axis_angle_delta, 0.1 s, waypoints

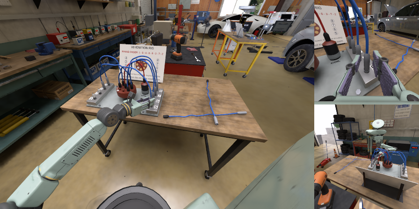R 674 -230 956, 33 -91 -24, -94 -34 0, 33. Base. Head -29 41. Camera 230 -40 1350, 66 -36 -66, -48 -88 0

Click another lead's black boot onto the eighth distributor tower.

position: -0.9 1.9 2.1; rotation: 0.95 0.27 -0.13 0.3
base: 0.0 0.0 0.0
head: 0.8 0.1
